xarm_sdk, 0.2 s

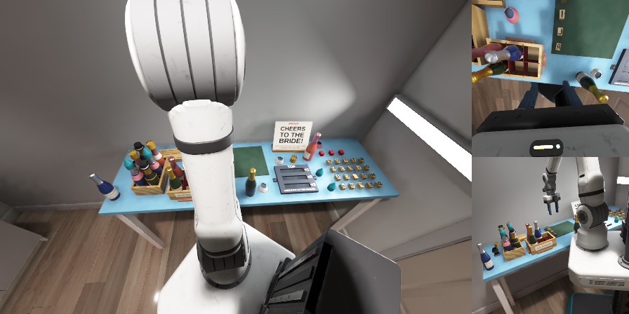R 297 -261 238, 1 0 -100, -66 -75 0, 50. Base. Head -57 49. Camera -34 84 765, 36 -55 -75, -84 -55 0
arm.set_servo_cartesian([296.5, -260.6, 238.4, -179.7, -0.3, -41.4])
arm.set_gripper_position(386)
base.move(0.0, 0.0, 0.0)
head.move(-56.9, 48.6)

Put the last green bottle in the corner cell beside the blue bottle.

arm.set_servo_cartesian([266.8, -271.5, 241.2, -180.2, -0.2, -58.4])
base.move(0.2, 0.0, 0.0)
head.move(-56.8, 48.6)
